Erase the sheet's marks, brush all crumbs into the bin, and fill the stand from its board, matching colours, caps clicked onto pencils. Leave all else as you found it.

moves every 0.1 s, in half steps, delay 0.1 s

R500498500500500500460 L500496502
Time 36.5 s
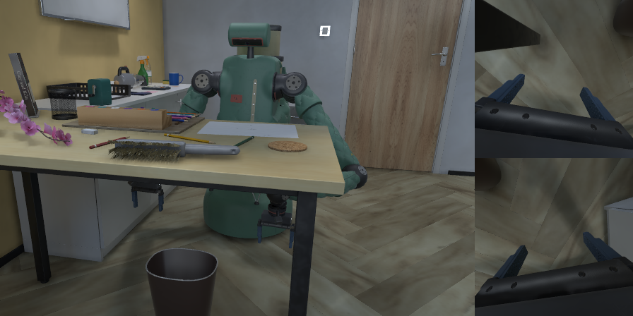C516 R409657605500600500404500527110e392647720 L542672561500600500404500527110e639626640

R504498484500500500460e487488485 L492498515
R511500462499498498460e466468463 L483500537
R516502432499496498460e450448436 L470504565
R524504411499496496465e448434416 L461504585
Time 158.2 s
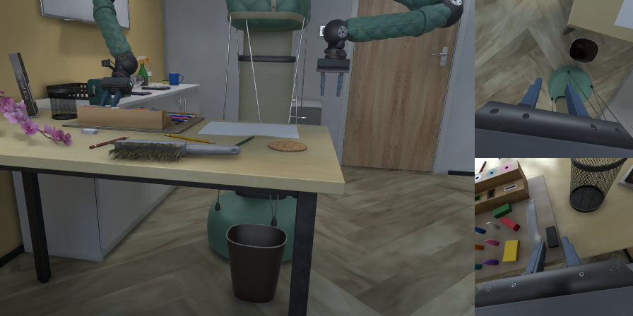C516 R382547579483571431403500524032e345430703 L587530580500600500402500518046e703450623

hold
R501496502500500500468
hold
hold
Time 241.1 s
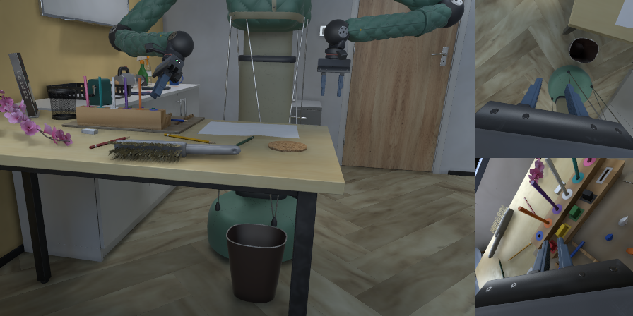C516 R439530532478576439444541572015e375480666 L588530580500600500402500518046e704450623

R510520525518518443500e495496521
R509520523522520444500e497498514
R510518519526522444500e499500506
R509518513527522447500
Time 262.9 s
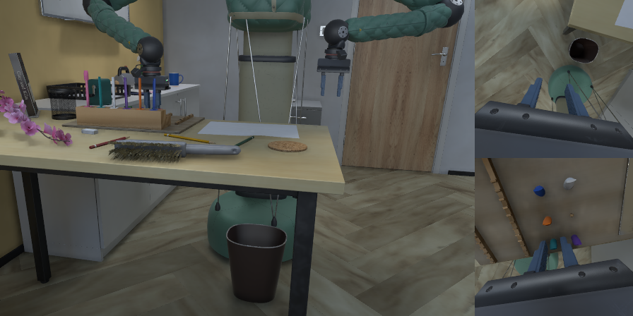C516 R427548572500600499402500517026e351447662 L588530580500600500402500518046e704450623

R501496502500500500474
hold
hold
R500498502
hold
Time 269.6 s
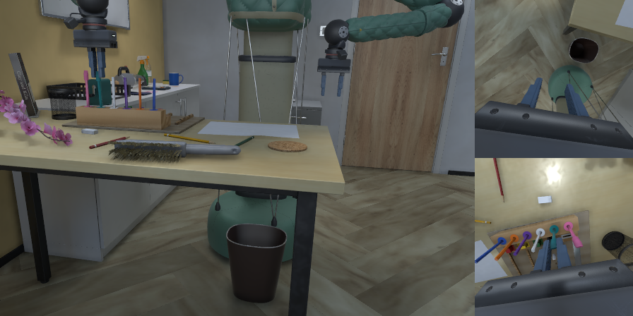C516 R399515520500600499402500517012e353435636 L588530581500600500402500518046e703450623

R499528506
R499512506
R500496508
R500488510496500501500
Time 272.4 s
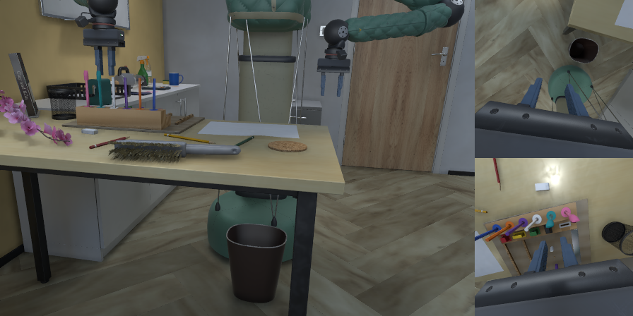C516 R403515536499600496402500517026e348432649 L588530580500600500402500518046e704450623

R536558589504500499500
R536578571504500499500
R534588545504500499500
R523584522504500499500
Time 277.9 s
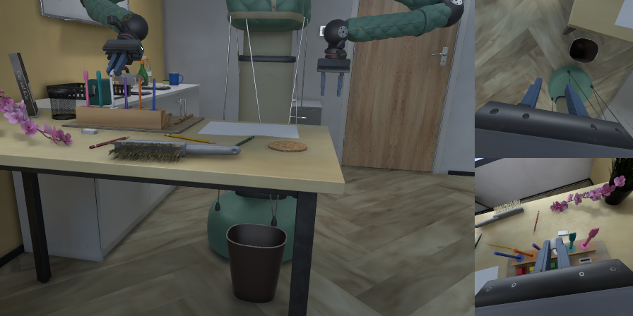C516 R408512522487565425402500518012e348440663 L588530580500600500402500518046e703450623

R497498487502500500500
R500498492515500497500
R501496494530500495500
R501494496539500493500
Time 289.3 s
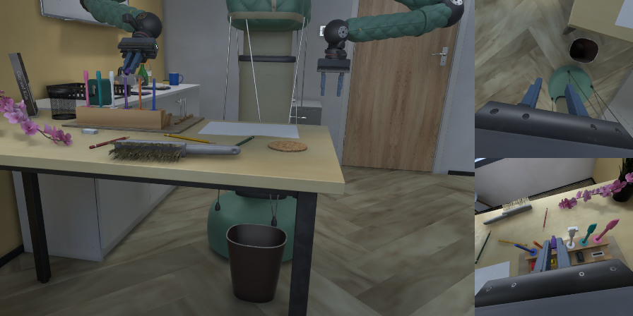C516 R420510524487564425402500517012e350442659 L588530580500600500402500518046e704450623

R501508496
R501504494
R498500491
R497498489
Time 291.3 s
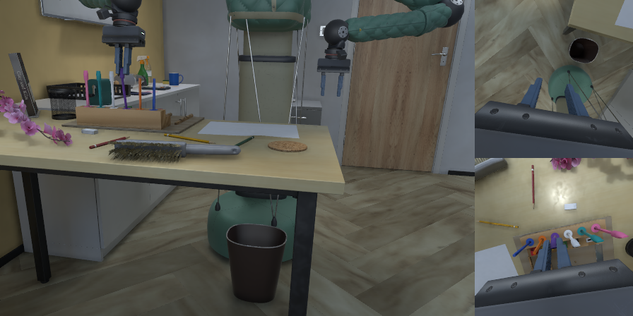C516 R418512515497599485402500518012e357436629 L588530580500600500402500518046e704450623

R501502502
R502504507502500500500
R500504508
hold
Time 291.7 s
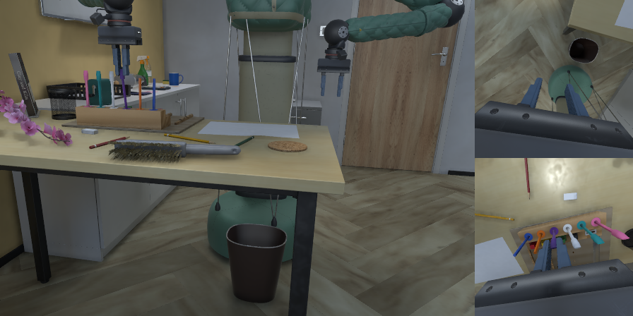C516 R419513516499600497402500517012e358437627 L588530580500600500402500518046e704450623

R500498502
hold
hold
R502502507504500499500
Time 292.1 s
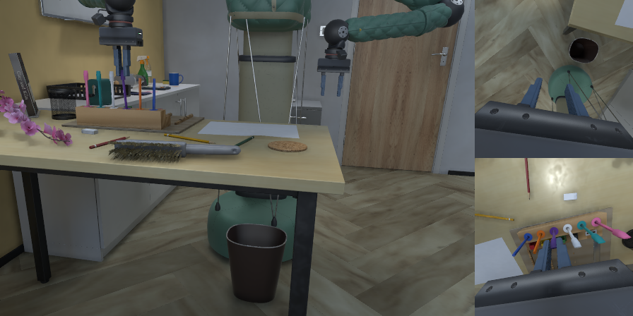C516 R419513516499600496402500517012e358437627 L588530580500600500402500518046e704450623

R506506510507500498500
R504512509
R502516509502500500500
R500522508
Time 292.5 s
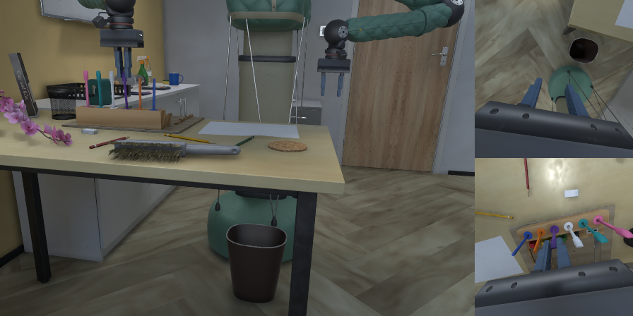C516 R420514516500600499402501518012e359438626 L588530580500600500402500518046e704450623

R499526506
R497530503
R499532506
R499532506
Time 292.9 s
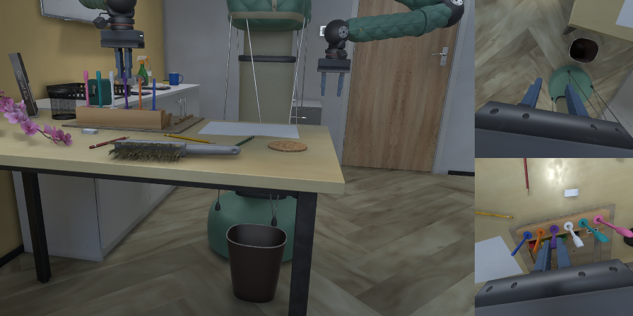C516 R420515517500600499402500518012e359438626 L588530581500600500402500518046e703450623

R496526507
R498510508e503502495
R498496510e499494496
R500488510496500501500
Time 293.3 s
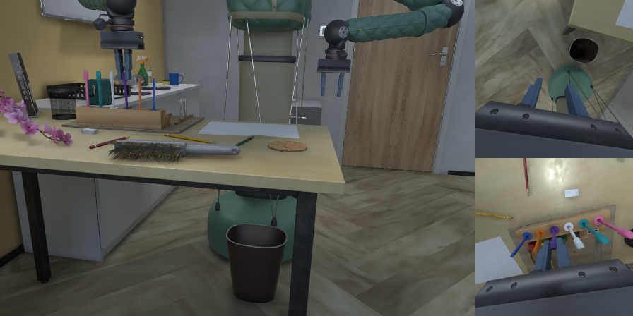C516 R420515517500600499402500518012e359438626 L588530580500600500402500518046e703450623

R501478513492500500500
R501466513494500501500
R500456508
R501460504
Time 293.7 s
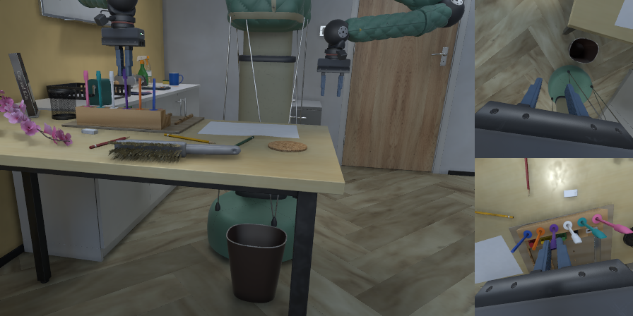C516 R420511518499600495402500518012e356435629 L588530580500600500402500518046e704450623

R501470502
R501486502
R500494502
hold
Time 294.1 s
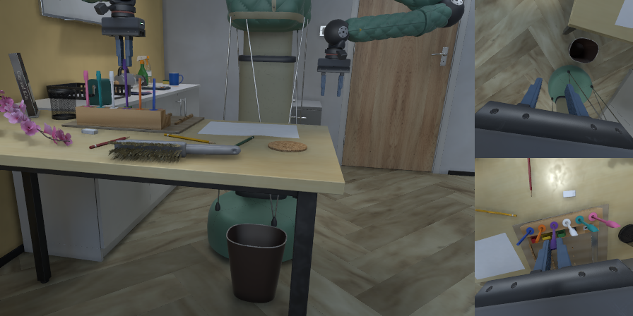C516 R420506518499600496402500518012e356434629 L588530580500600500402500518046e704450623

hold
hold
R500516502
R500534500
R500540500
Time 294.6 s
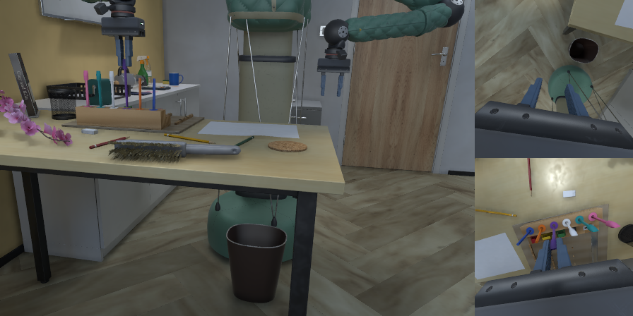C516 R420508518499600496402500518012e357436629 L588530580500600500402500518046e704450623

R500530500500500500511
R500516502
hold
R500498502
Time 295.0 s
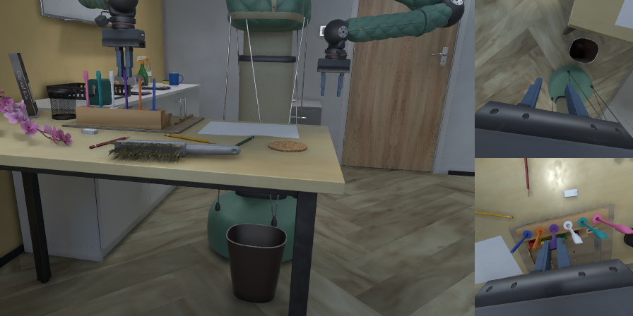C516 R420514518499600496402500518023e357437629 L588530580500600500402500518046e704450623

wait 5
R500496502
hold
hold
hold
R504490528
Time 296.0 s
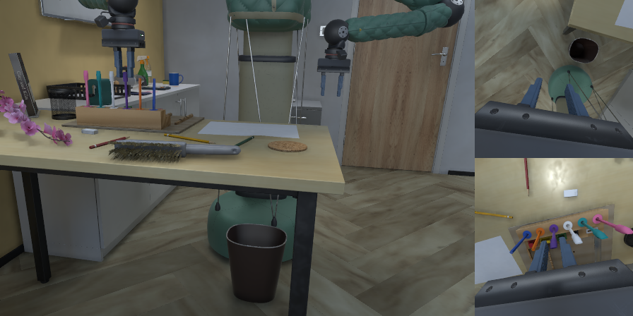C516 R420514518499600496402500518023e357437628 L588530580500600500402500518046e704450623

R509484556500500500503e483488527
R510488585e473484545
R512496604e472486555
R512510614502500499500e473490561
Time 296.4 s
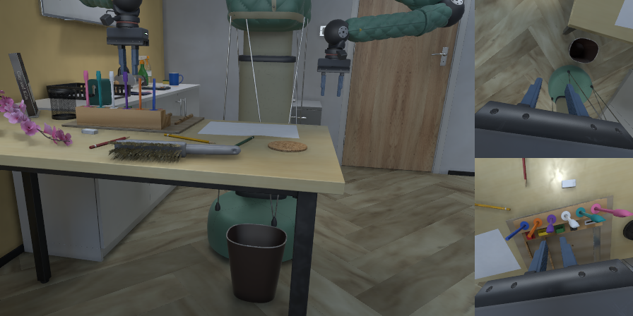C516 R421512530499600496402500518026e352434638 L588530580500600500402500518046e704450623

R511522610
R509544599504500499500
R506562588
R504580569504500499500
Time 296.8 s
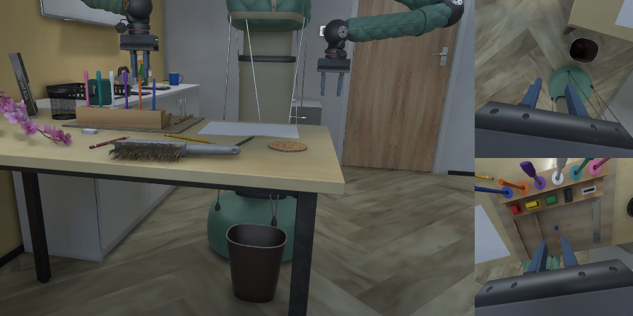C516 R424519552500600497402500518026e348434650 L588530581500600500402500518046e704450623

R500590549504500499500
R501586531
R498568516
R500538508
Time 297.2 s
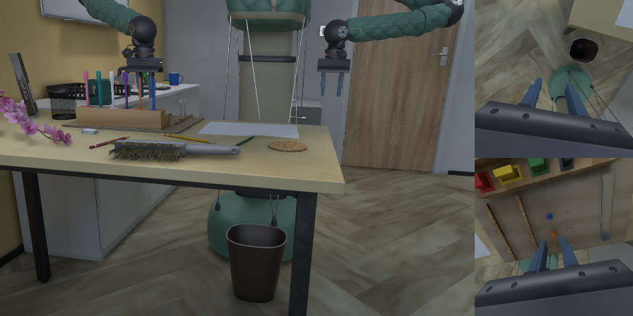C516 R424537561500600500402500518026e350439654 L588530580500600500402500518046e704450623

hold
hold
hold
hold
R502518499e508508483
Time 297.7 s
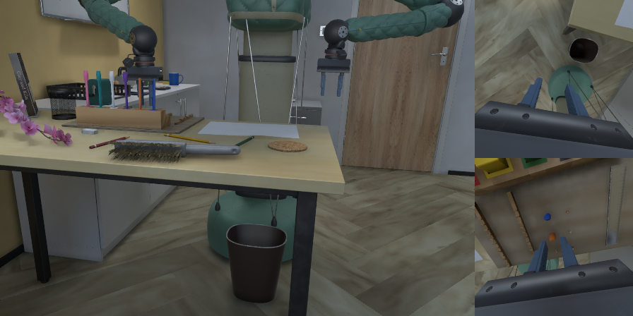C516 R424540561500600500402500518026e350440654 L588530580500600500402500518046e704450623

R505536497
R504540499
R500530500
R500516502
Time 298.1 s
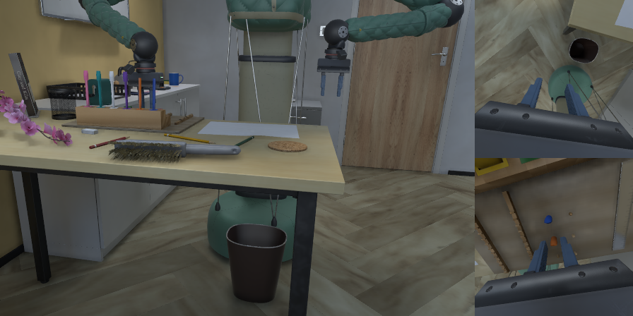C516 R424546560500600500402500518026e351442652 L588530580500600500402500518046e704450623

hold
hold
R501496502500500500474
hold
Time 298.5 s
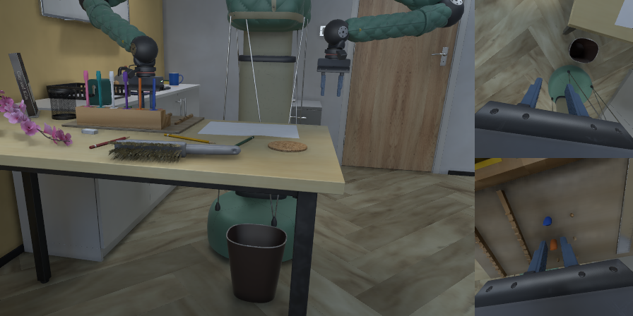C516 R424548561500600500402500518026e352443652 L588530580500600500402500518046e704450623

hold
hold
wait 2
R500472500
R501446494496500501500
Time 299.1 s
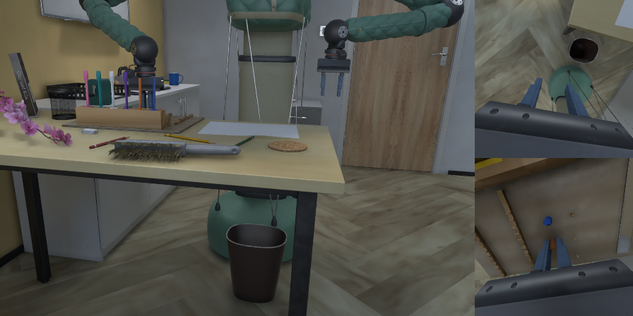C516 R424548561500600500402500518012e352443652 L588530580500600500402500518046e704450623

R506426477481500504500
R512426460466500506500
R515430446455500508500
R516438442451500509500
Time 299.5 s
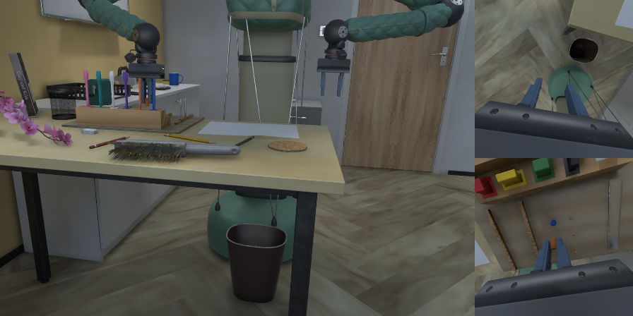C516 R426534555497599484402500518012e349439655 L588530580500600500402500518046e704450623

R516442442451500509500
R514442444451500507500e501504502
R514440442451500507500
R514438442451500509500
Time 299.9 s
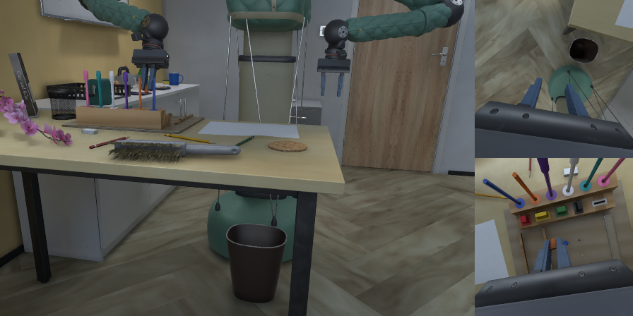C516 R429522542492587451402500518012e349440656 L588530580500600500402500518046e704450623

R514440435453500509500
R513444431455500508500
R505460429470500505500
R496480439485500503500e516516469
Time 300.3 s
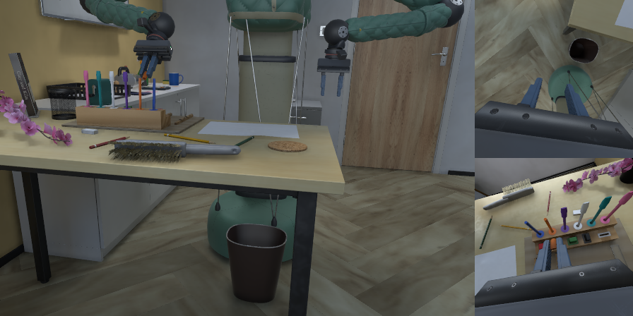C516 R431511528487567427402500518012e352445655 L588530580500600500402500518046e704450623

R495494462
hold
hold
hold
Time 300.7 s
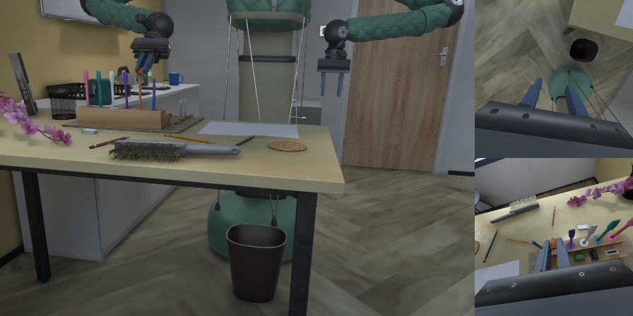C516 R430510521487564425402500518012e353446652 L588530580500600500402500518046e704450623

hold
R502506500
R505512497
R505512497
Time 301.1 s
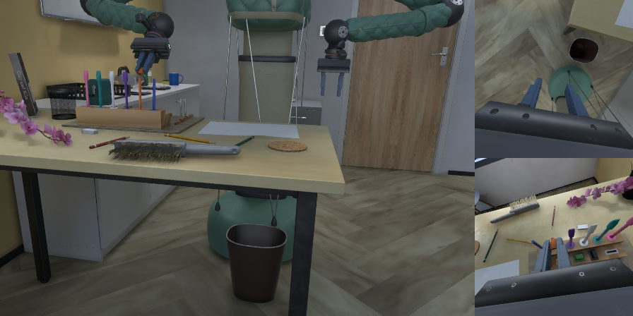C516 R431510522487564425402500518012e353446652 L588530580500600500402500518046e704450623

R503504497
R500498492
R497496487
R496496485
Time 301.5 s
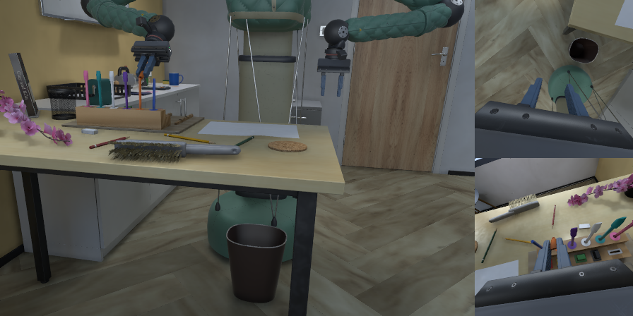C516 R431512520487564425402500518012e354448651 L588530580500600500402500518046e704450623

R494498484
R495498486
R495498486502500500500
R496496491515500497500
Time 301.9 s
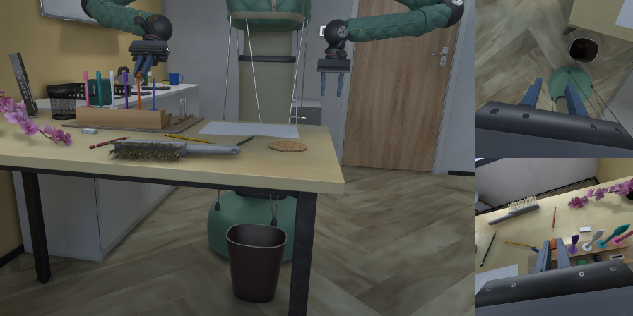C516 R430512517487564425402500518012e355448649 L588530580500600500402500518046e704450623

R497496495530500495500e500474457
R499494498539500493500
R500496500541500493500
R500496498541500493500
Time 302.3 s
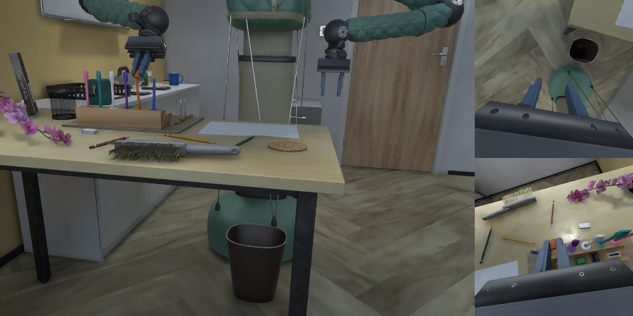C516 R429512515489579439402500518012e355443641 L588530580500600500402500518046e704450623

R500496498541500493500
R500496500541500493500
R498498500541500493500
R499498498541500491500e523490440
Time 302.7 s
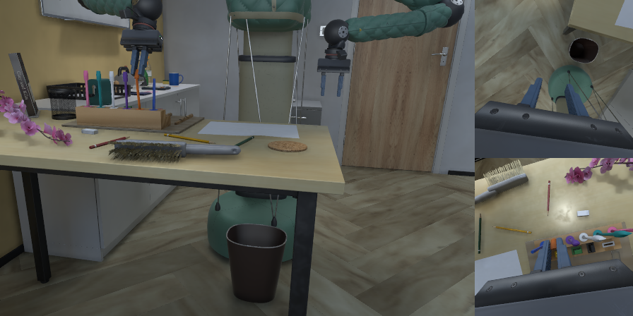C516 R429512514493592461402500518012e356440634 L588530580500600500402500518046e704450623

R499498498541500493500
R499498498541500493500
R500500500536500494500
R499502504
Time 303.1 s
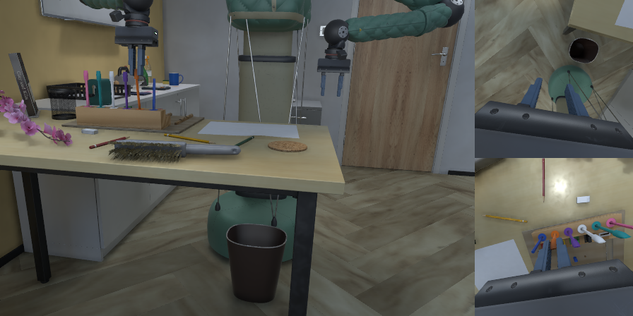C516 R429512513499600493402500518012e362439621 L588530580500600500402500518046e704450623

R500506508502500500500
R500504508494500501500
hold
hold
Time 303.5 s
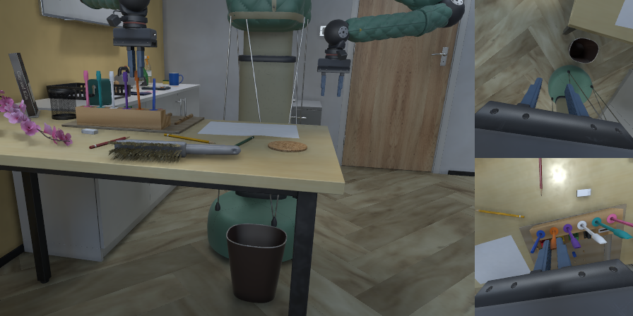C516 R429513514500600496402500517012e362439622 L588530580500600500402500518046e704450623

hold
hold
R500498502
hold
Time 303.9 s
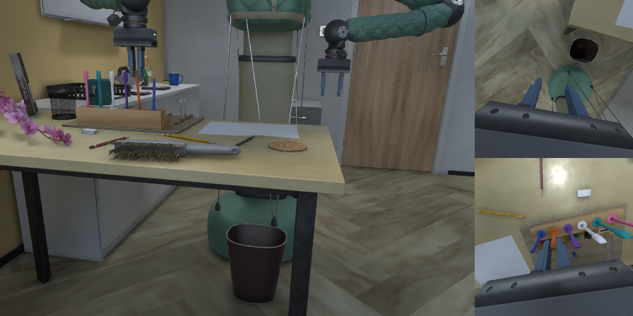C516 R429513514500600496402500518012e362439621 L588530580500600500402500518046e704450623

R497500503
hold
hold
hold
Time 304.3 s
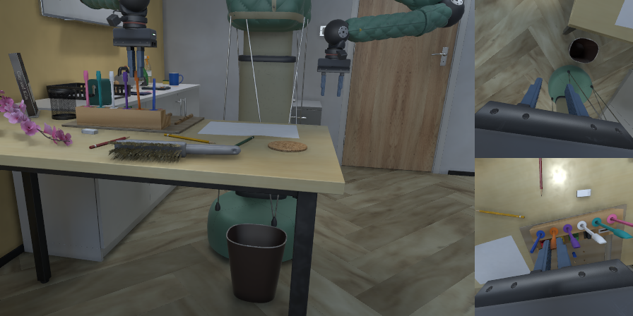C516 R429513514500600496402500518012e362439622 L588530580500600500402500518046e704450623

R503502505504500499500
R504504509508500500500
R503512511
R502516509
R501522506
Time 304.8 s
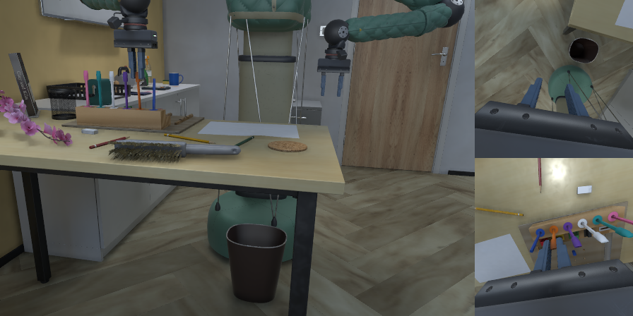C516 R430514515500600499402500518012e362440621 L588530580500600500402500518046e704450623

R499528506
R499532506502500499500
R497532505
hold
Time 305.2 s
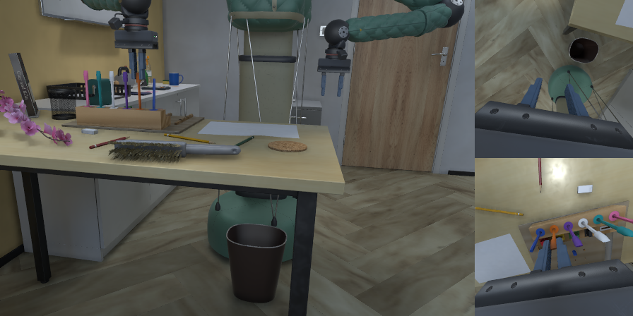C516 R430515515500600499402500518012e363440621 L588530581500600500402500518046e703450623

R499524506
R499510506
R500494508
R500486510496500501500
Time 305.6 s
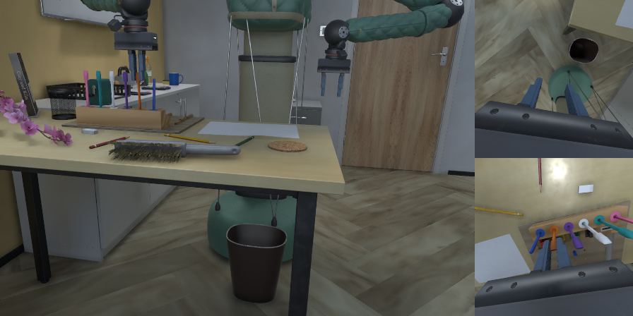C516 R430516515500600499402500518012e363440621 L588530580500600500402500518046e703450623

R501478513491500502500
R501464513e491484504
R500456508e495482497
R499460504e498486491
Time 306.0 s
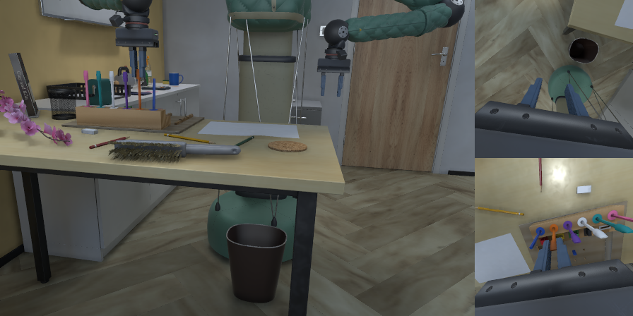C516 R430511517499600495402500518012e360437623 L588530580500600500402500518046e704450623

R500472502
R500484502
hold
hold
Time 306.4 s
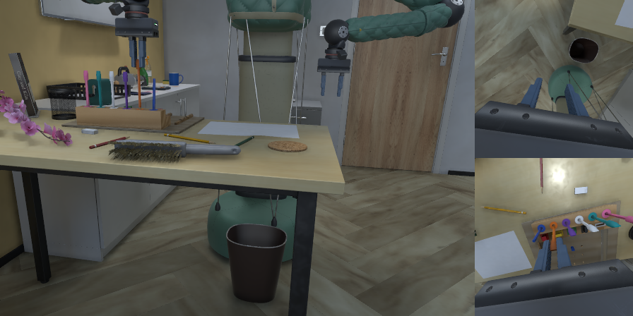C516 R430506517499600496402500518012e359436623 L588530580500600500402500518046e704450623

hold
hold
hold
R500516502
R500534500
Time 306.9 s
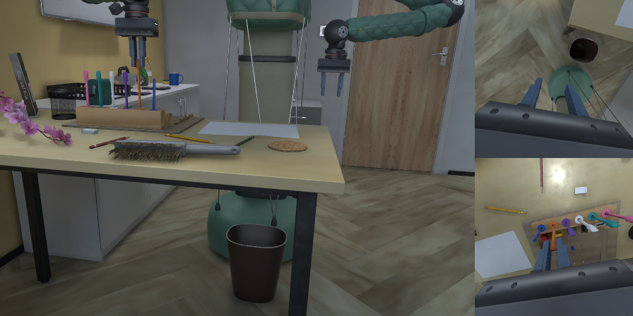C516 R430507517499600496402500518012e360436623 L588530580500600500402500518046e704450623

R500540500
R500532500500500500511
R500518502
hold
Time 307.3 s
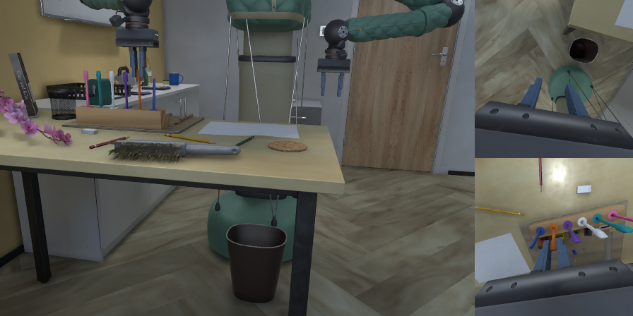C516 R430514516500600496402500518022e361439623 L588530580500600500402500518046e704450623

hold
hold
hold
R502490527
R503484556500500500503
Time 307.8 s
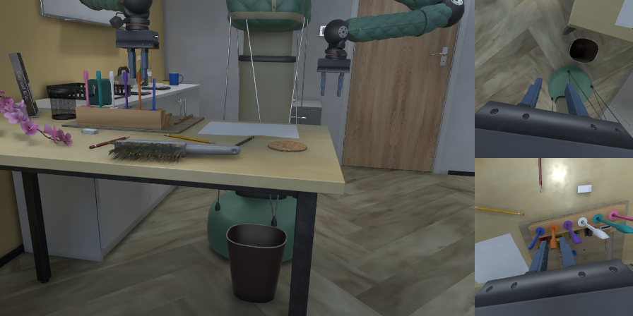C516 R430514517500600496402500518023e360439624 L588530580500600500402500518046e704450623

R492496584
R480516600502500499500e467486562
R470546598504500499500
R467566585504500499500
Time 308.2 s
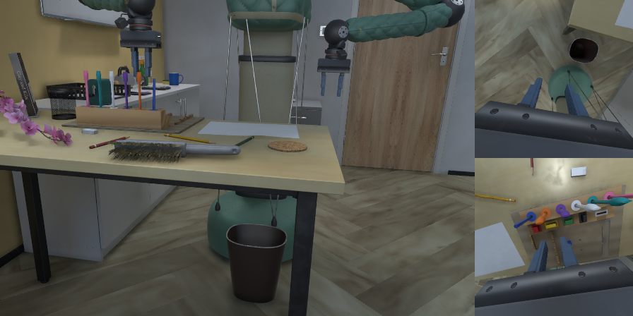C516 R428515534500600496402500518026e353436637 L588530580500600500402500518046e704450623

R470588575504500499500
R473592561504500499500
R483582543
R492564525
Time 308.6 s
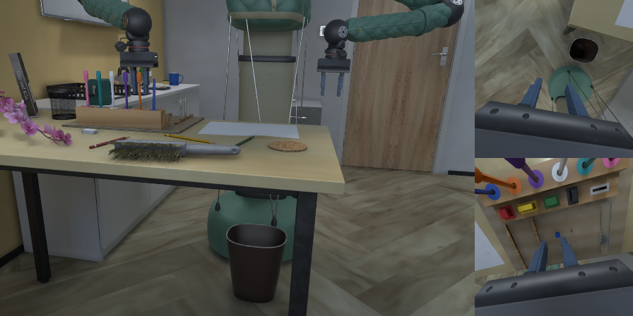C516 R422533548500600500402500517026e352440646 L588530580500600500402500518046e704450623

R497536512
hold
R500498500
hold
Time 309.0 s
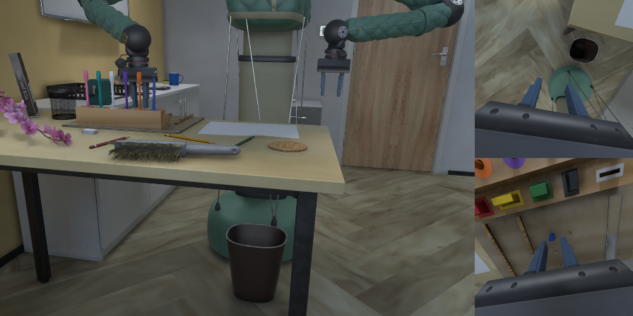C516 R421540550500600500402500518026e352442647 L588530580500600500402500518046e704450623

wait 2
R502496500
hold
R502496500
hold
R501496502
hold
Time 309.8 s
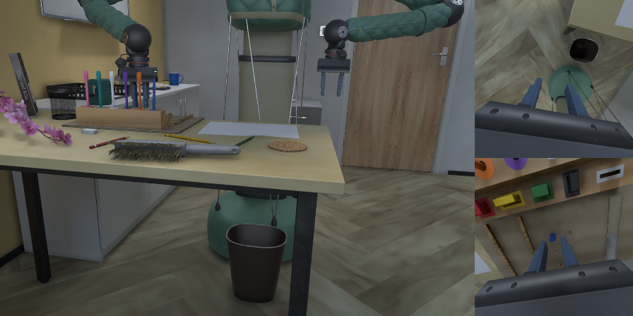C516 R422540550500600499402500518026e353442647 L588530580500600500402500518046e704450623

R501508502
R504526501e510512484
R506538501
R504534501
R501524502
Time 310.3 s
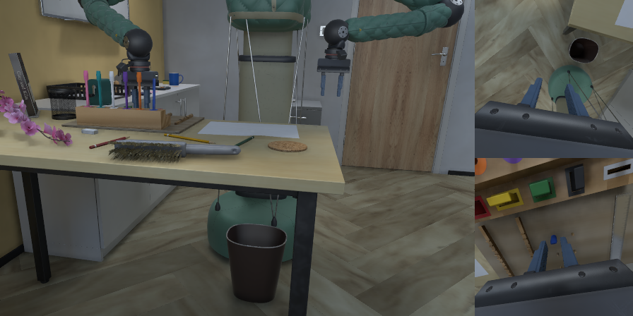C516 R422546550500600500402500517026e354444645 L588530580500600500402500518046e704450623

hold
hold
R500498502500500500474
R500498502
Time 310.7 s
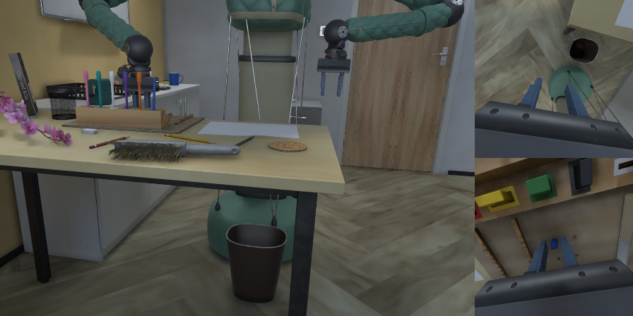C516 R422548550500600499402500517026e354445645 L588530580500600500402500518046e704450623

hold
hold
hold
hold
R500472500
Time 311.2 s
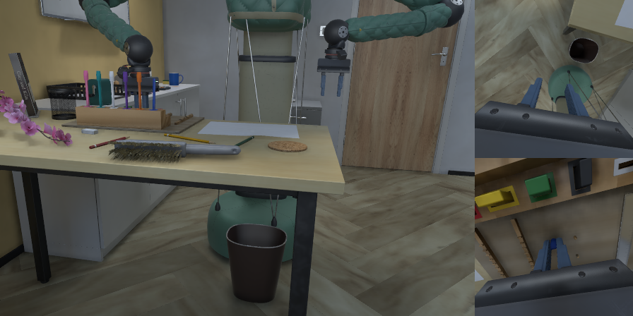C516 R422548550500600500402500517012e354445645 L588530580500600500402500518046e704450623

R503446497496500501500
R516426485481500504500
R529426472466500506500
R538432464457500508500
